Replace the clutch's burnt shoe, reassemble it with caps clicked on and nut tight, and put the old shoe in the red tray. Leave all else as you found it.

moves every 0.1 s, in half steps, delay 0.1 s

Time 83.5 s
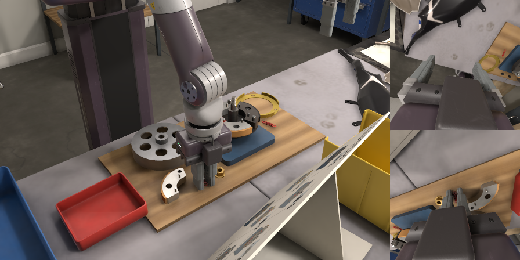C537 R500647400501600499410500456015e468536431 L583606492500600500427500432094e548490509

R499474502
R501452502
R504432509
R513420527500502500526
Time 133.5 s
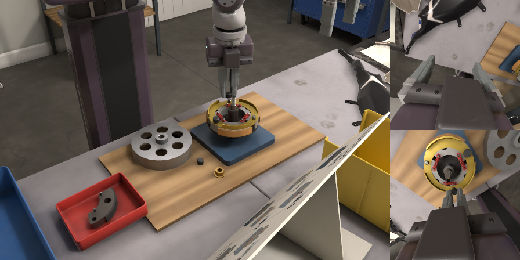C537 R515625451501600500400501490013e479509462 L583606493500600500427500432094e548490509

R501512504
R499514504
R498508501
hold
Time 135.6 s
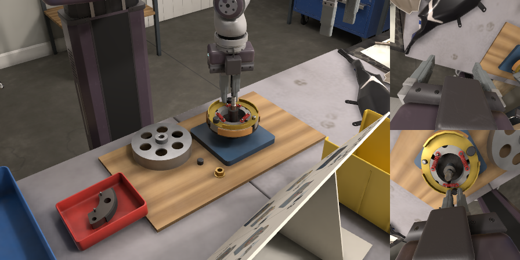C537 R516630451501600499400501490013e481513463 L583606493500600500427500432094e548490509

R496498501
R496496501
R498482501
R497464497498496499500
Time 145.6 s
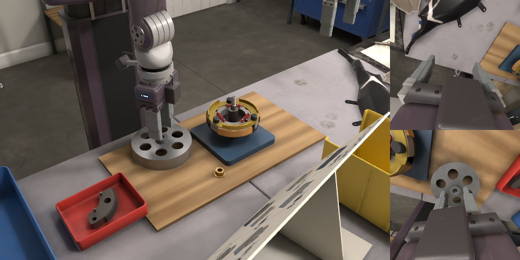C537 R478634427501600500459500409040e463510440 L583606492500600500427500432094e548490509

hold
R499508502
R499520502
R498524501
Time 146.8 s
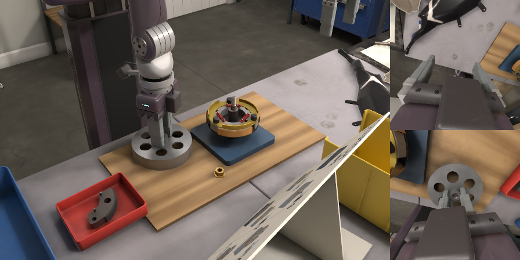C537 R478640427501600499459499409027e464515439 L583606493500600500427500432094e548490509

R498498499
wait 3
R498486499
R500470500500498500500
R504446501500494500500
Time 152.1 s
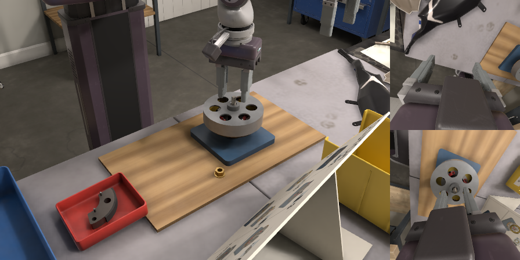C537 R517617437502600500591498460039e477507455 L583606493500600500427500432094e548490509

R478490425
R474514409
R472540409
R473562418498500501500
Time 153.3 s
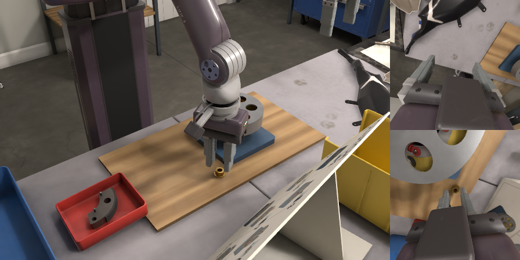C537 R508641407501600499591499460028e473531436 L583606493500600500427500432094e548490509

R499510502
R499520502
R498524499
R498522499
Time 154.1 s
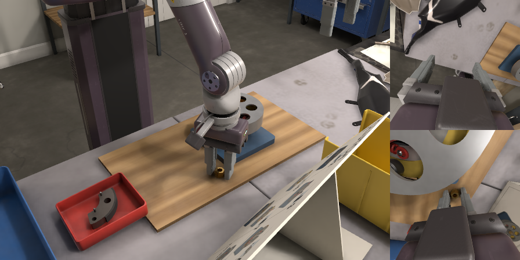C537 R509646407501600499591499460028e473536436 L583606493500600500427500432094e548490509

hold
hold
hold
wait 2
R498488501
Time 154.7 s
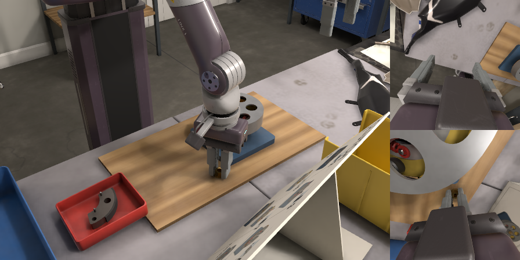C537 R509646407501600499592499460016e473536436 L583606493500600500427500432094e548490509

R499472502
R500450506501492498500
R502434515500480500500
R506420531500462500500
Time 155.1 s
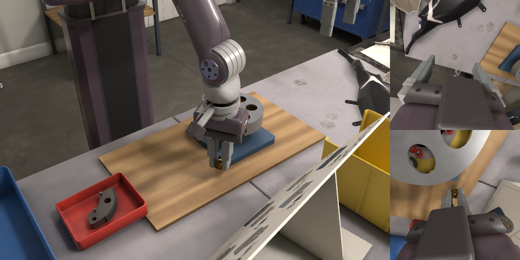C537 R509639408502600499593498464016e473531436 L583606492500600500427500432094e548490509

R510416546499444502500
R514420560499426502500
R516430567501414502500
R519442574502406501500
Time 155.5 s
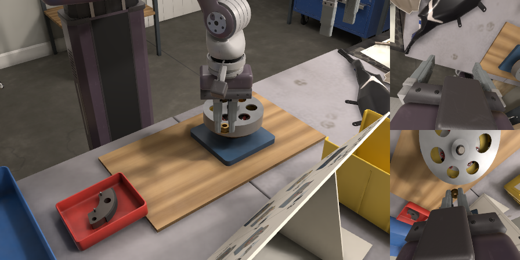C537 R512623418501600498600499508016e473514443 L583606493500600500427500432094e548490509

R518454576502406501500
R516468569502414501500
R515484558502426501500
R509500540500448500500
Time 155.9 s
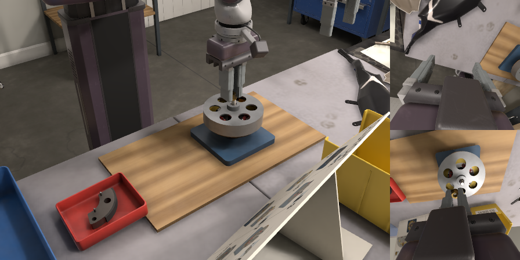C537 R516615433501600499575500566016e475505453 L583606493500600500427500432094e548490509

R506510524500470500500
R501508511500486500500
R499502504
hold
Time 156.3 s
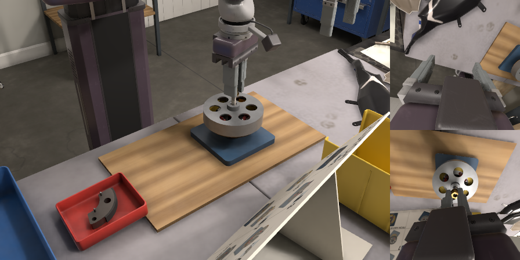C537 R517616438501600499560500580016e476505456 L583606492500600500427500432094e548490509

hold
R498504499
R498510499
R498512499
R498510501
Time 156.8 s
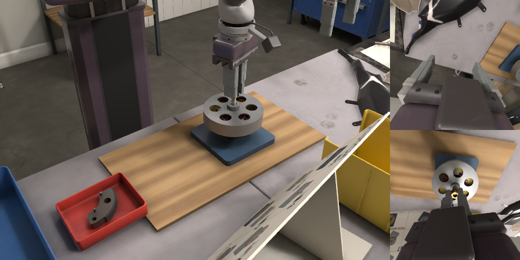C537 R517617438501600499560500580016e477506456 L583606493500600500427500432094e548490509

hold
hold
hold
R496508501
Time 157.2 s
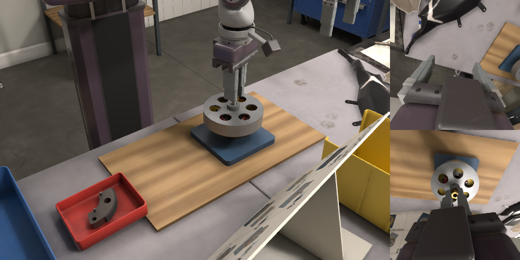C537 R517619438501600499560500580016e477507456 L583606493500600500427500432094e548490509

R496516501
R498512499
hold
hold
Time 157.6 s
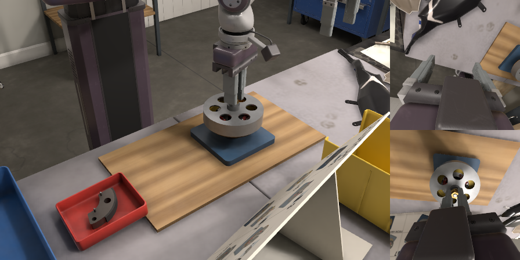C537 R517621438501600499560500580016e478509455 L583606493500600500427500432094e548490509

R496500501500522500500
R496500501500548500500
R496500501501574498500
R496500501502594499500
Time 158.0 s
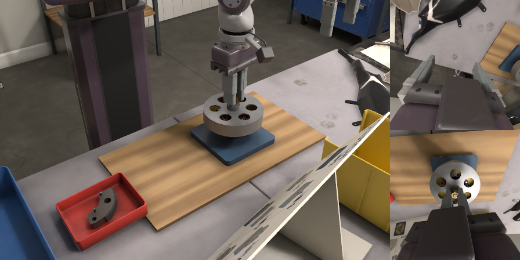C537 R517621438501600499577500564016e478509455 L583606493500600500427500432094e548490509

R496500501502604501500
R498500501502606501500
R498500501500606500500
R498500501501606498500
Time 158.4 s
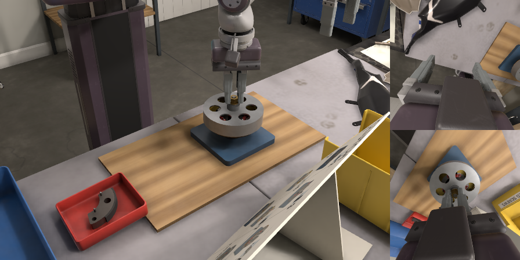C537 R517621438501600499600499493016e478509455 L583606493500600500427500432094e548490509

R498500501502606499500
R496500501502606499500
R496500501502606499500
R498500501501606498500
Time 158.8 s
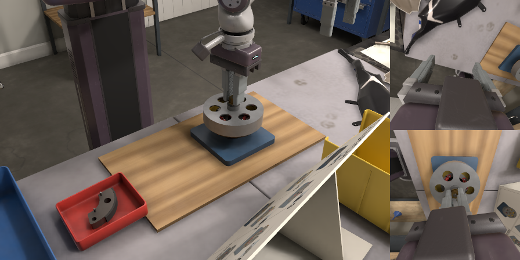C537 R517621438501600499566499425016e478509455 L583606493500600500427500432094e548490509

R498500501500604500500
R498500501502606499500
R498500501502606499500
R498500499502606499500
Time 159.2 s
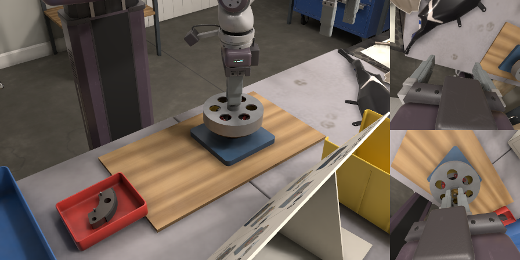C537 R517621438501600499495499400016e478509455 L583606492500600500427500432094e548490509

R498500499501606498500
R498500499501606498500
R498500501502606499500
R498500501502606499500
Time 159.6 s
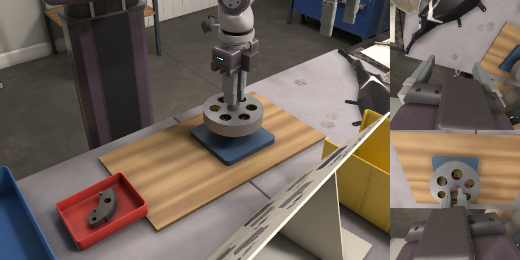C537 R517621438501600499426500433016e478509455 L583606493500600500427500432094e548490509

R498500501501606498500
R498500499501606498500
R498500499502606499500
R496500499501606498500
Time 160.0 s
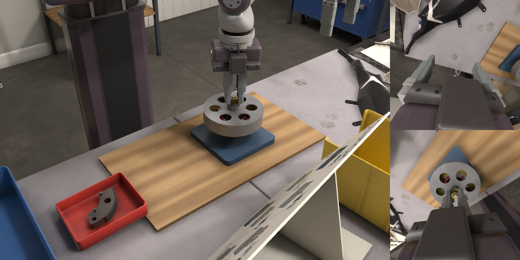C537 R517621438501600499400501504016e478509455 L583606493500600500427500432094e548490509

R496500499501606498500
R498500501501606498500
R498500501501606498500
R498500501501604498500
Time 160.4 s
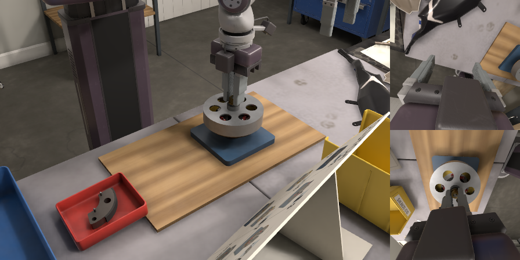C537 R517621438501600499432501573016e478509455 L583606493500600500427500432094e548490509

R496500501501606498500
R496500499501602498500
R496500501501584498500
R496500501500562500500
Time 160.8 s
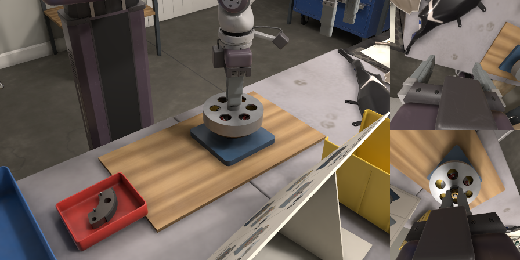C537 R517622438501600499500501600016e478509455 L583606493500600500427500432094e548490509

R496500501500534500500
hold
hold
R496500501500498500510
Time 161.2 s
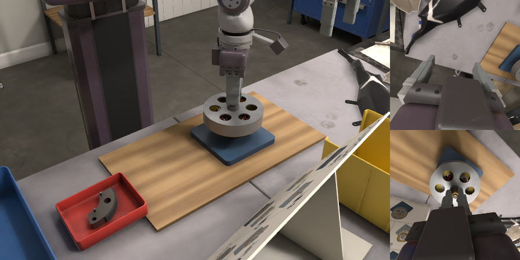C537 R517622438502600499521500598016e478509455 L583606493500600500427500432094e548490509

R496500501500498500509
R498500499
R500498500500500500500
R500498500500496500500
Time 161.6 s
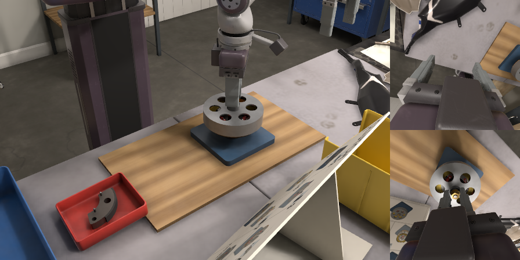C537 R517622438501600499521500598025e478509455 L583606492500600500427500432094e548490509

R498498501500478500500
R498498501500454500500
R498498499500424500500
R498498499500402500500
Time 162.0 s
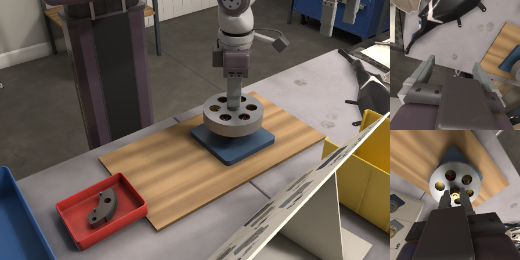C537 R517622438501600499497501600025e478509455 L583606493500600500427500432094e548490509

R498498501500394500500
R498498501498392499500
R498498501498390499500
R496498501500390500500
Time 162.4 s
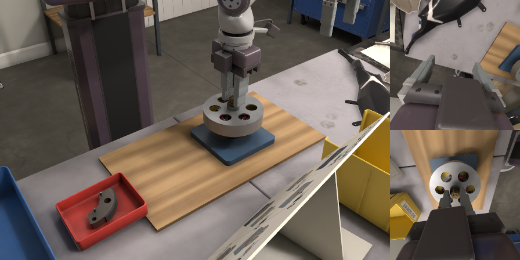C537 R517622438501600499428502569025e478509455 L583606493500600500427500432094e548490509

R496498499500390500500
R498498499500392500500
R498498501499392502500
R498498501498390501500
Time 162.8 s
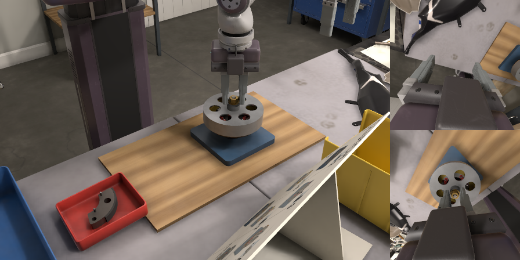C537 R517622438501600500400501496025e478509455 L583606492500600500427500432094e548490509

R498498499498390499500
R498498499500392500500
R498498501500392500500
R498498501500390500500
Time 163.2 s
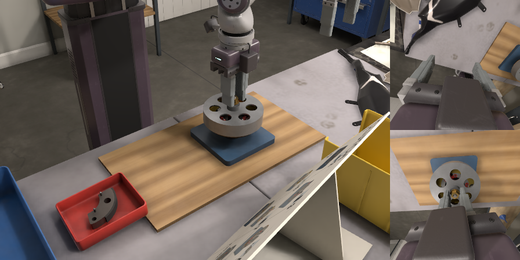C537 R517622438501600500434501425025e478509455 L583606493500600500427500432094e548490509

R498498501498390501500
R498498499498390501500
R498500501500390500500
R496500501500392500500
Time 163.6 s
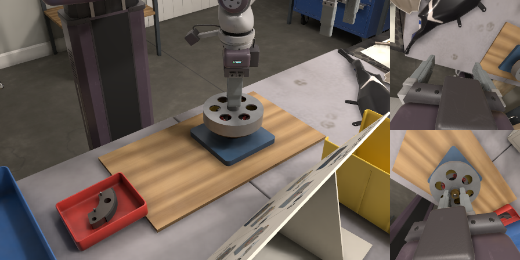C537 R517622438501600499509499400025e478509455 L583606493500600500427500432094e548490509

R496498499498392499500
R498496499498390499500
R498498501500390500500
R498498501500390500500
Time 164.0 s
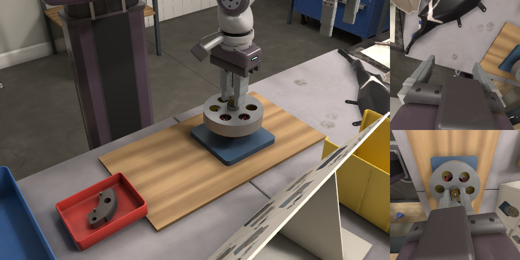C537 R517622438501600500578499437025e478509455 L583606493500600500427500432094e548490509

R498498499498390499500
R498498499498394499500
R498498501498414499500
R498498501498438499500
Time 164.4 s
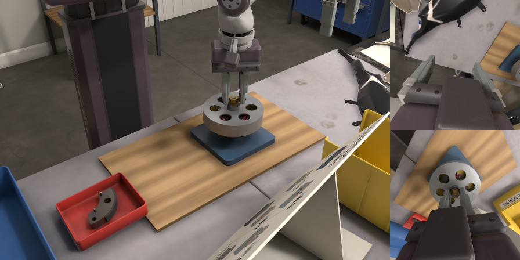C537 R517622438501600500599499510025e478509455 L583606493500600500427500432094e548490509

R498498501500466500500
hold
hold
R496500499500500500475
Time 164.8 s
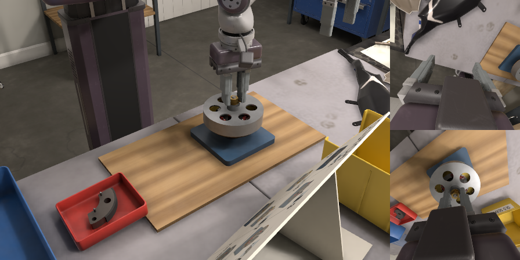C537 R517622438501600500595499531025e478509455 L583606493500600500427500432094e548490509

hold
R498498501
hold
R498498501500504500500
R498498501500524500500
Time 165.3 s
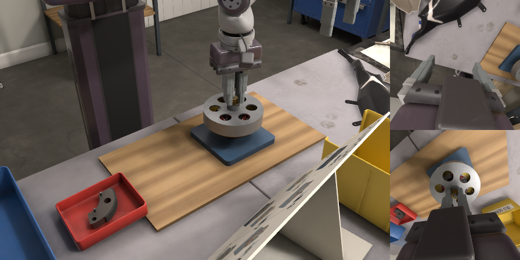C537 R517622438501600500595499531016e478509455 L583606492500600500427500432094e548490509

R498498501500548500500
R498498501500574500500
R498498501501596498500
R498498501501608498500
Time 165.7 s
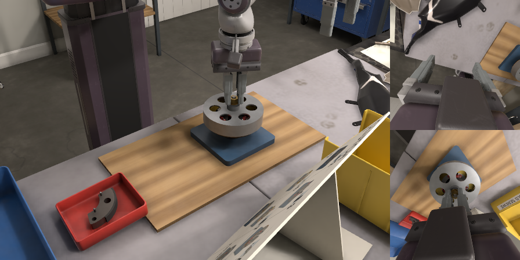C537 R517622438501600499600499499016e478509455 L583606492500600500427500432094e548490509

R498498501501610498500
R498498501501608498500
R498498501502608499500
R498498501502610499500
